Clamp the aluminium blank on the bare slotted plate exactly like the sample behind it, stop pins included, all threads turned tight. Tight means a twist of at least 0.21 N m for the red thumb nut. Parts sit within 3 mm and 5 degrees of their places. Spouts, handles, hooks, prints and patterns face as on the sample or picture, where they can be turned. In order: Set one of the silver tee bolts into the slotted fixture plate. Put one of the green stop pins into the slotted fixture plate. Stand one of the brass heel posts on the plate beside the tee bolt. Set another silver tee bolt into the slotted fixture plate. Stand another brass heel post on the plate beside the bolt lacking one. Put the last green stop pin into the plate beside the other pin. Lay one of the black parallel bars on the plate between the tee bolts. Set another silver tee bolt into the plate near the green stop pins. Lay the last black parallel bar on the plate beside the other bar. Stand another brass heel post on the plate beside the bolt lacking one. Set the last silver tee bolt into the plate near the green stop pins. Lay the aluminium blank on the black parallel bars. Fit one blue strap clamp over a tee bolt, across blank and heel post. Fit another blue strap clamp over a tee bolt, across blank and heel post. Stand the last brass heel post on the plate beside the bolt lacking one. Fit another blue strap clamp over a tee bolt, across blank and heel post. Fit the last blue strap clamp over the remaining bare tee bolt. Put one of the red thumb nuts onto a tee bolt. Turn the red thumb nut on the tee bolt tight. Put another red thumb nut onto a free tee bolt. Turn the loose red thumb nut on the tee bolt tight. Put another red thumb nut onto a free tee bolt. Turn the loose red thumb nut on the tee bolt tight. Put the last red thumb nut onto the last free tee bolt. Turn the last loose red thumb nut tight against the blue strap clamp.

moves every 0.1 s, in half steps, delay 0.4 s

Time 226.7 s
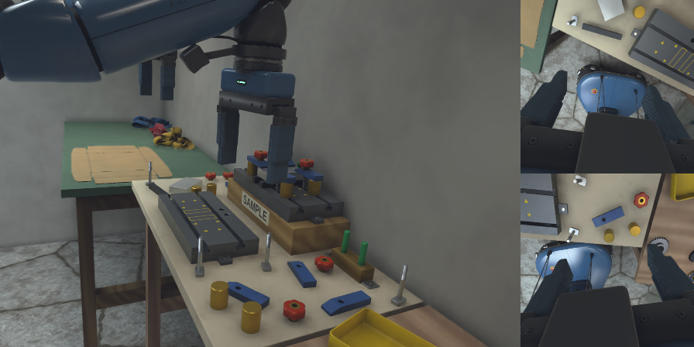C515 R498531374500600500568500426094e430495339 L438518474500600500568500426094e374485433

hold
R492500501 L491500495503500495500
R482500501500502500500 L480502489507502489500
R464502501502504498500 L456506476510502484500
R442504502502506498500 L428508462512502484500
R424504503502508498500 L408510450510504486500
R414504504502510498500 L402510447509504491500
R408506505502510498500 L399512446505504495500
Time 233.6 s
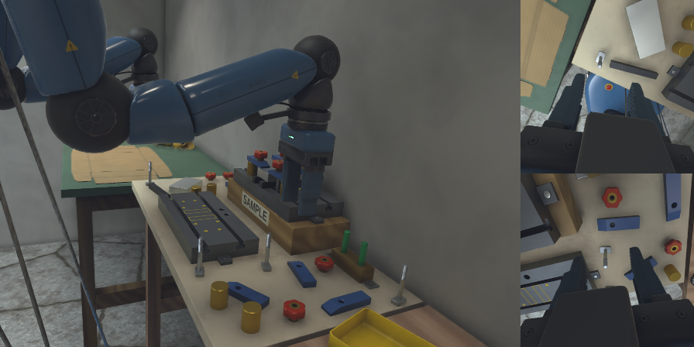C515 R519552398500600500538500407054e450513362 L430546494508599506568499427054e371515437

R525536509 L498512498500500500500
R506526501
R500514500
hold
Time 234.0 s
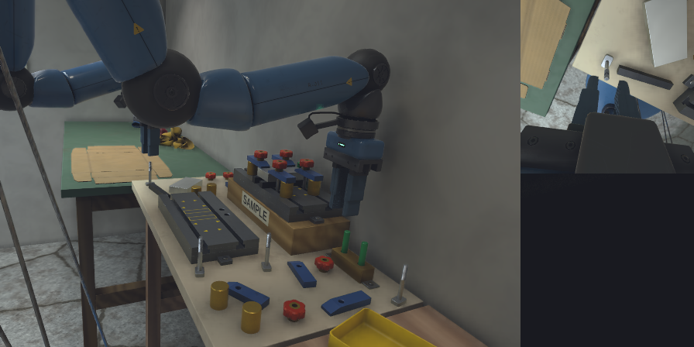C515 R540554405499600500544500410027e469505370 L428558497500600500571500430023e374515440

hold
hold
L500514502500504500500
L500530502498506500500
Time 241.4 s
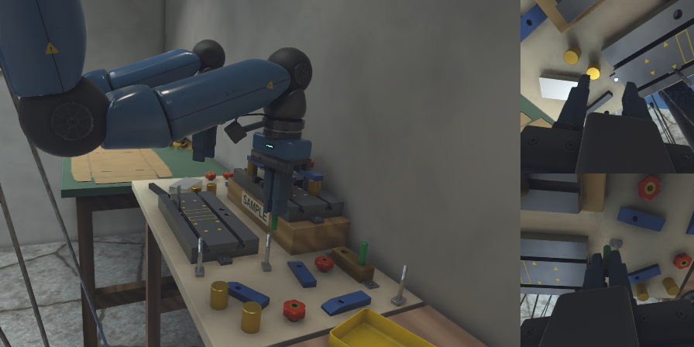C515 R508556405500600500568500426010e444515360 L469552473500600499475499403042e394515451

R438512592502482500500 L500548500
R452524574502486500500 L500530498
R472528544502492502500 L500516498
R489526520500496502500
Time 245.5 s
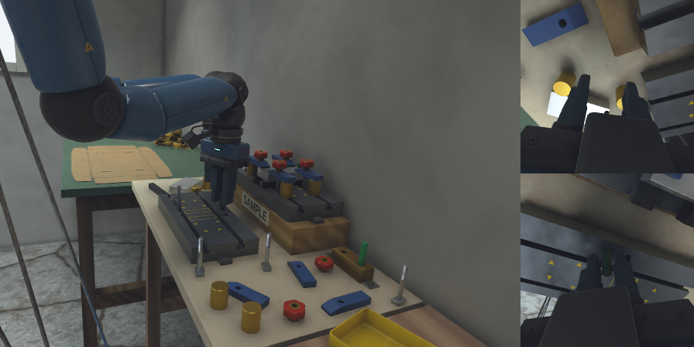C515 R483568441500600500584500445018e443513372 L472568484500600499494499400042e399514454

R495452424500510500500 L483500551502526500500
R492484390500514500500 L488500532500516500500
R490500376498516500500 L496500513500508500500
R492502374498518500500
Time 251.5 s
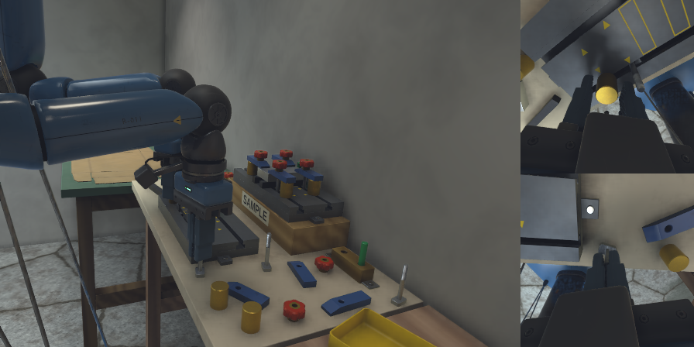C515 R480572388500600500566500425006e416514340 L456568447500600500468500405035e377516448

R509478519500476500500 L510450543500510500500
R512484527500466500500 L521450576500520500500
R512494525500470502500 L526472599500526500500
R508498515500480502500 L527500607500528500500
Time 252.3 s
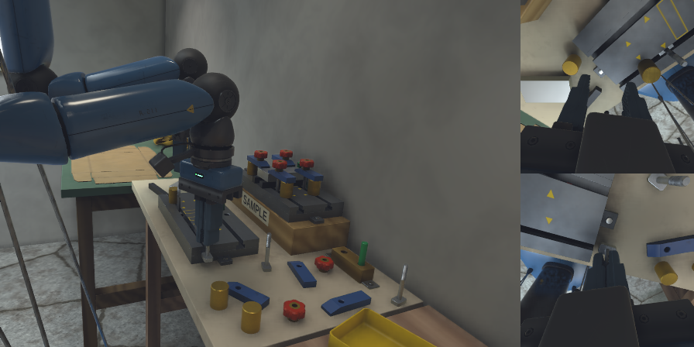C515 R482568393500600500581500442006e420515343 L460557462500600499456500410042e383516448

L500518502
L500506500
hold
hold
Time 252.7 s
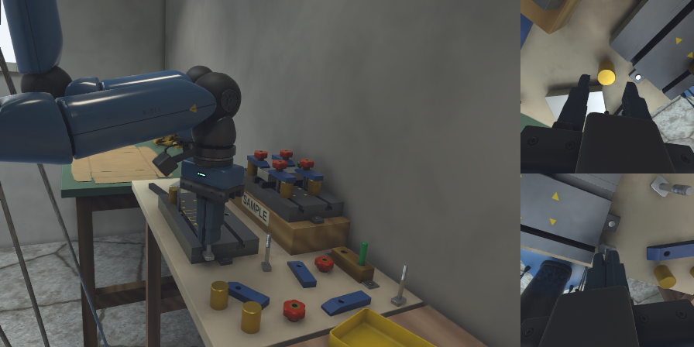C515 R483568394500600500583500445006e421515344 L463566476500600499445499416042e389516450

hold
L500500500500502500500
hold
R500500498
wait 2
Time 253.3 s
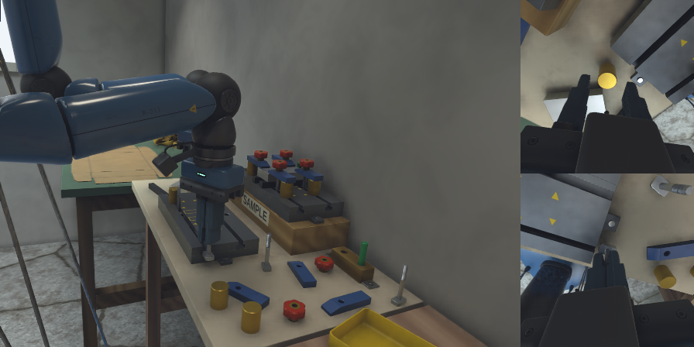C515 R483568394500600500583500445006e421515344 L463568477500600500445500416042e388516450

R498498500
hold
R498498502
R497498505500498498500
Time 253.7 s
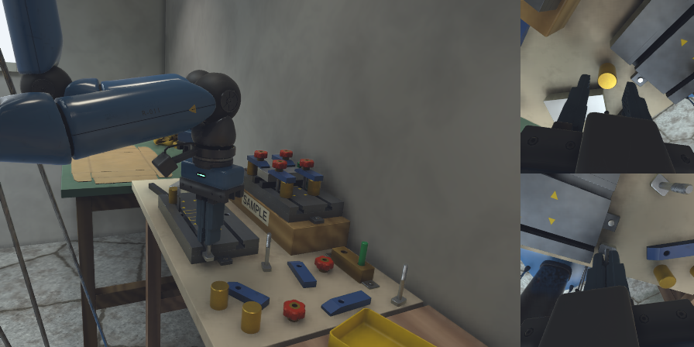C515 R483568394500600500583500445006e421515344 L463568477500600500445500417042e388516450

R495500509
R495500509
R495498509
R495498511
R495498509
hold
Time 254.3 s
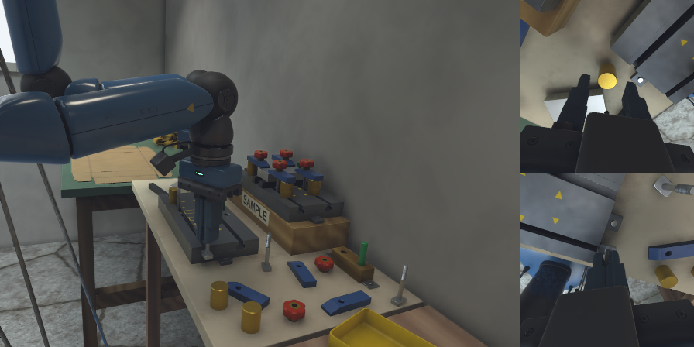C515 R482568395501600500584499445006e421515343 L464568477500600500445500417042e388516450

hold
hold
R493498511
R486498528
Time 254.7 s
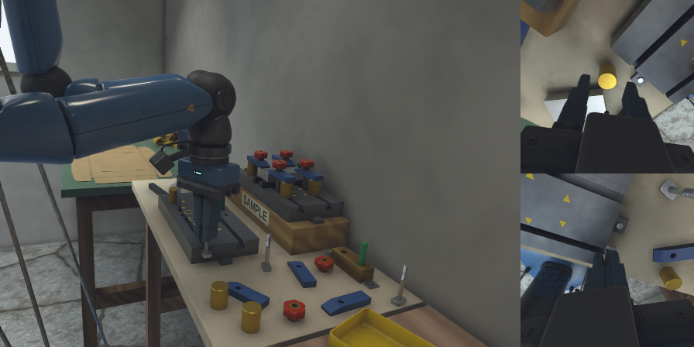C515 R481568397501600500584499445006e422515343 L464568477500600500445500417042e388516450

R476498548
R467498565 L498502500
R464498572 L498518500
R465496568 L500532500
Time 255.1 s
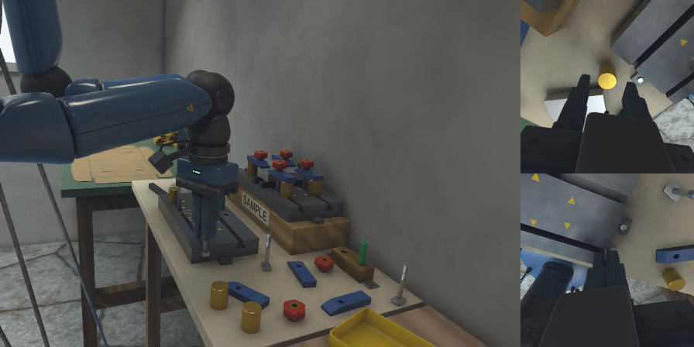C515 R481568398501600500584499445006e422515343 L464568477500600500445500417042e388516450

R475496550 L500534498
R484498531502500502510 L500526498500500500460
R492498515 L498514500500500500460
L498504500500500500460
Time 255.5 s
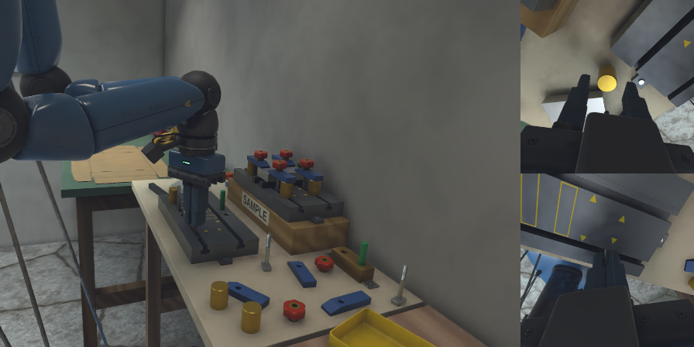C515 R473568412501600500584499445006e427516346 L463571477500600500445500417042e388516450

L500500500500498500465
hold
hold
R500498500 L500496500
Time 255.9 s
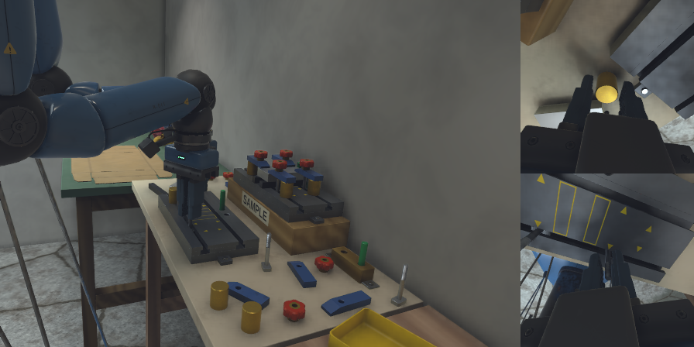C515 R470568419500600500584500445016e430516350 L463576477500600500445500417028e388516450

R500482498 L500482500
R502460498 L500462500
R514432496500502500500 L500434500
R531420490498506500511 L499414496
R568446480498514500500 L504408483
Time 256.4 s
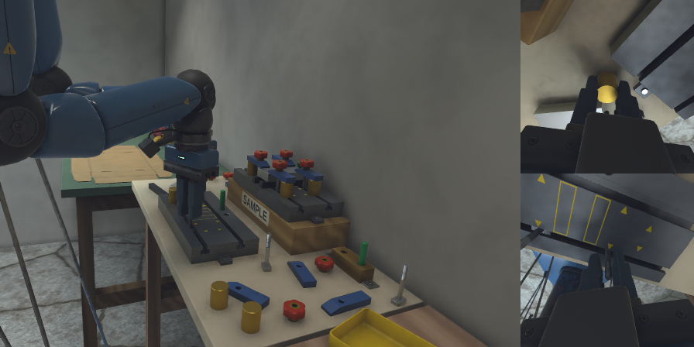C515 R470568419500600501584500445016e430516350 L463576477500600500445500416025e388516450

R603480469500520500500 L509414462500500500500
R620496463500524500500 L514440429501502496500
R624500462500524500500 L520468398501502494500
R622500462500524498500 L520488382499500496500
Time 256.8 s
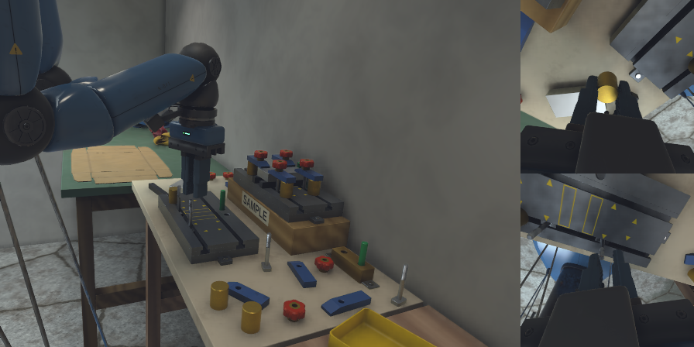C515 R472557418500600501583500444016e431516352 L463565477500600500445500416025e389516450

R622500462498524498500 L519496378
R622500462498524498500 L519498378496500501500
R622500464500524498500 L519500378496500503500
R622502464500524500500 L519502378499500504500
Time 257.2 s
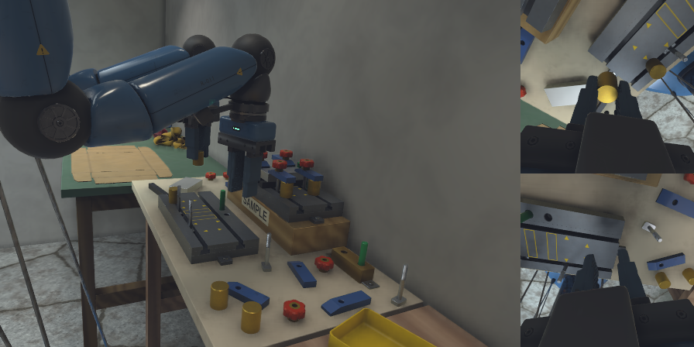C515 R498552410500600501572501431027e440515360 L466550462502600501445502417025e390516449

R618504465500522498500 L520504382501500504500
R599518470500518498500 L518522398
R572536478500514498500 L513544419498500500500
R539538488500508498500 L505560451
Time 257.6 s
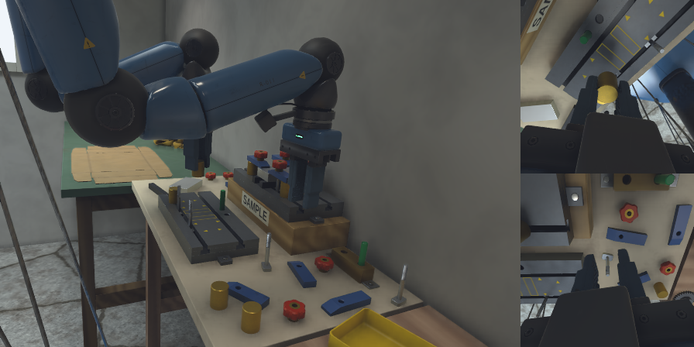C515 R525552403500600500558500419027e456511365 L470549435502600500445501416025e394515446

R514530498 L501564480
R502516500 L499550494
R500504500 L500532500
L500516500
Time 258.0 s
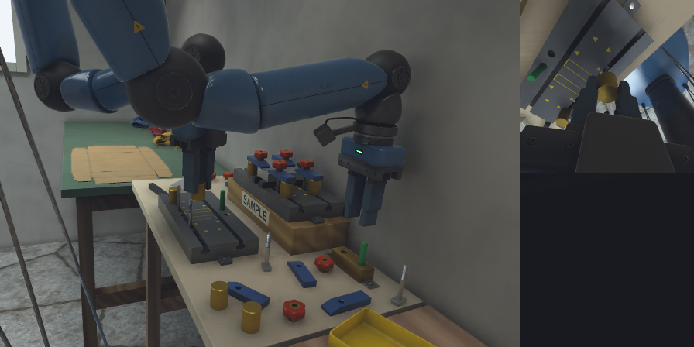C515 R545555397499600500547501412027e472504368 L474553415500600501445501417025e401514440

hold
hold
hold
hold
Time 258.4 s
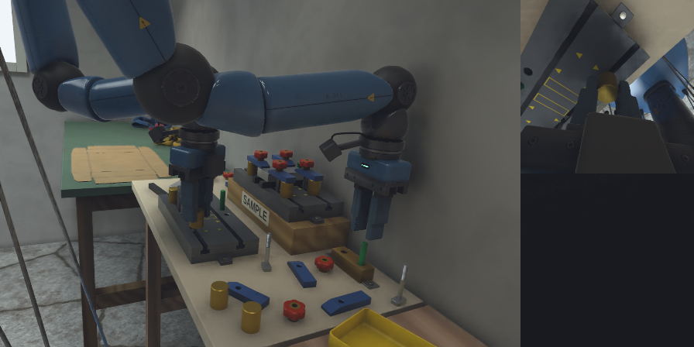C515 R548560396500600500545500411027e473504368 L475565410500600500445500416025e401514440

hold
R500512500 L500502500
R500526500 L500506500
R500536500 L498508500
R500538500 L498506500
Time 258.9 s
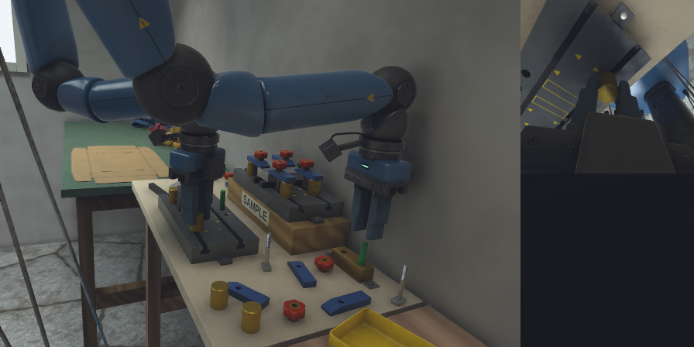C515 R548560396500600500545500411027e473504368 L475566411500600500445500416025e400514440

R500532500
R500520500500500500473 L500500500500500500510
hold
hold
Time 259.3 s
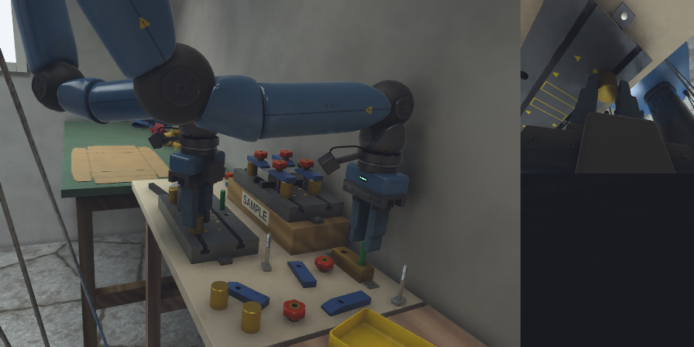C515 R548566396500600500545500411027e473504368 L474568411500600500445500416025e400514440

hold
hold
hold
R498498500 L500496500
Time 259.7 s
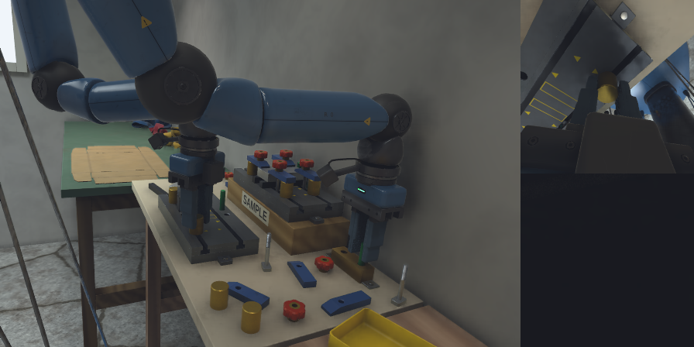C515 R548570396500600500545500411017e474503368 L474568411500600500445500416026e400514440

R498482500 L498482502
R498462500 L497464507
R490436499500496500500 L487442524500504500500
R474418502500490500500 L476430548500508500495
R439436511500476500500 L462448576500510500500
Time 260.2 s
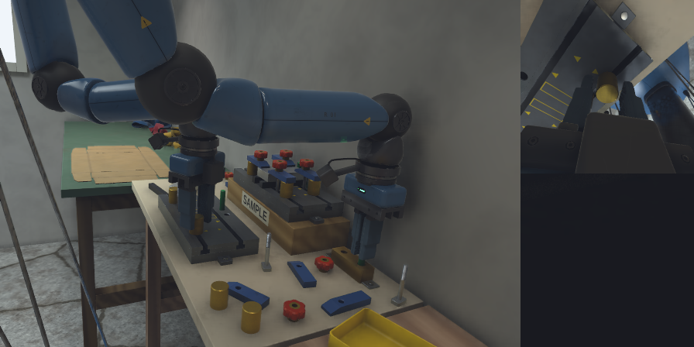C515 R548570396500600500545500411010e474504368 L475568411500600500445500416035e400514440

R404466522500462500500 L451476598500514500500
R391488542498452502500 L446492607500516500500
R396496561498450502500 L447498609502516502500
R401500573500450502500 L449500610502516502500
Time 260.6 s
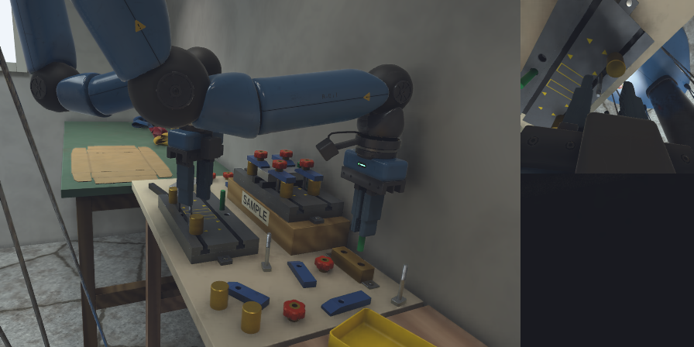C515 R546557396501600500548500412010e471505367 L472556416500600500443500418035e398514442

R404502578500450502500 L449502610502516500500
R406502580500450500500 L447502609502516500500
R406502580500450500500 L447502609502516502500
R408504578502452502500 L450504604502514502500
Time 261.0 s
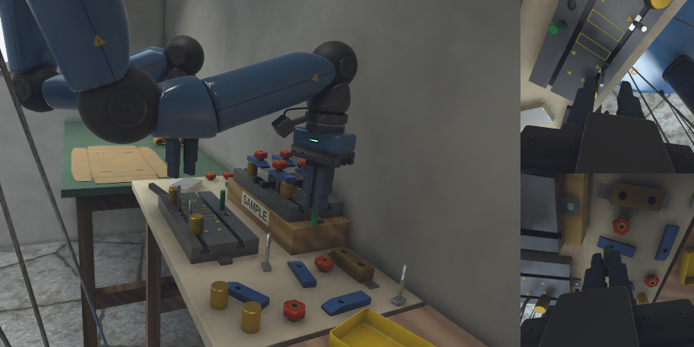C515 R524553404501600500574499433010e456511366 L461553438500600499434500425030e384516447

R411510573502454502500 L454514591502512500500
R430528560500464500500 L472536559502508500500
R452546543500474500500 L489558524
R475544522500486502500 L497566507502502502500
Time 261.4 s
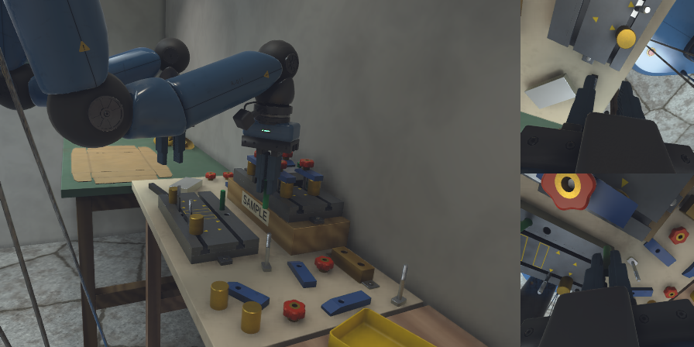C515 R503553421501600499594499465010e447513368 L449553462500600499425500434030e374516446

R491532507 L498562500
L500548500
R500504500 L500532500
L500514500
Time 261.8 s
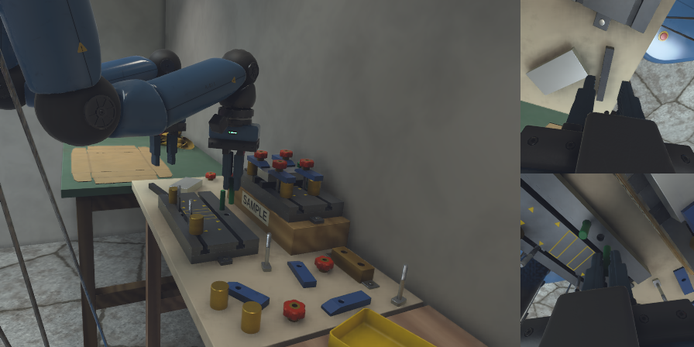C515 R489557433501600500599499490010e443513369 L443559475500600500421500438030e371515443

hold
hold
hold
hold
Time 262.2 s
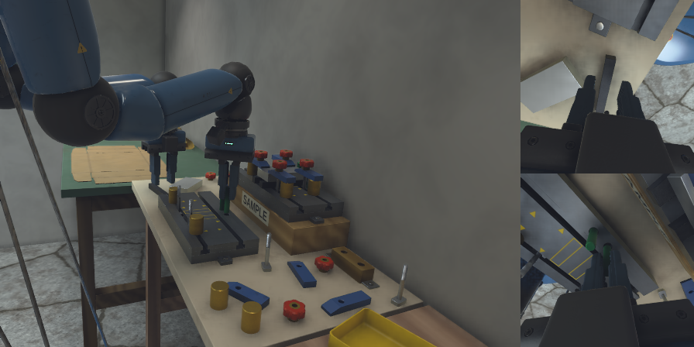C515 R487563435500600500600500494010e443513369 L443572476500600500421500439030e370515442

hold
L498498498
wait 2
L500500500
hold
R500502500
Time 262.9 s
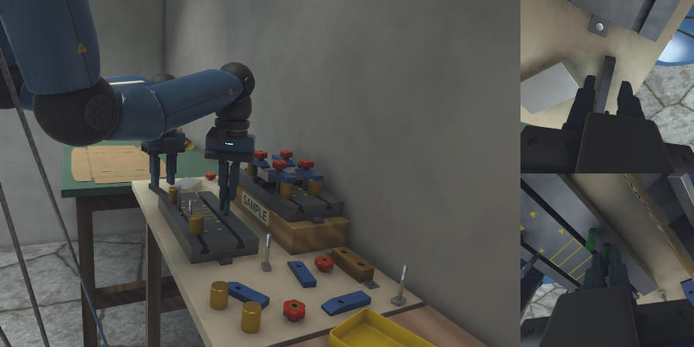C515 R487563435500600500600500494010e443513369 L443572475500600500421500439030e370515442

R500506500
R500510500
R500510500502498500500
R500508500
R500510500500500500500
R500510500
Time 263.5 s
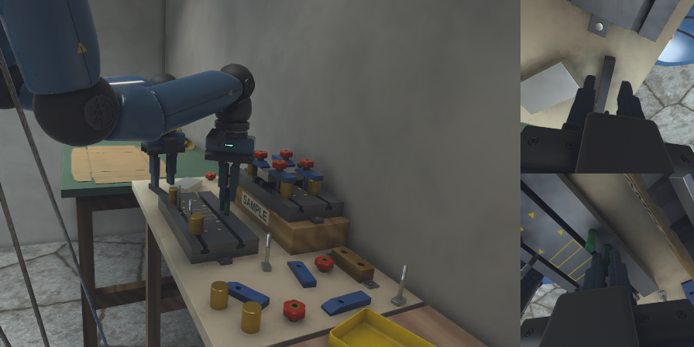C515 R487564435500600500600500494010e443513369 L443572475500600500421500439030e370515442

R500510500
R500512500
R500512500
R500512500
